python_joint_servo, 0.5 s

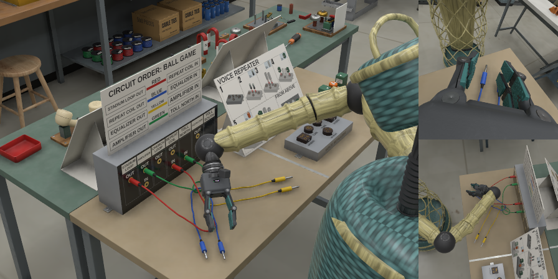R joints 89 39 72 99 -37 -79 75, 589 -50 87, -71 42 -57, 50 86 1, 50. Torso joints 690. Camera -275 743 1139, 63 -55 -55, -66 -75 0
arm.servo_j([1.553, 0.686, 1.263, 1.727, -0.647, -1.381, 1.309])
arm.gripper.move(0.050)
torso.move(0.690)

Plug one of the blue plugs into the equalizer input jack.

arm.servo_j([1.510, 0.662, 1.244, 1.701, -0.672, -1.350, 1.279])
arm.gripper.move(0.036)
torso.move(0.688)
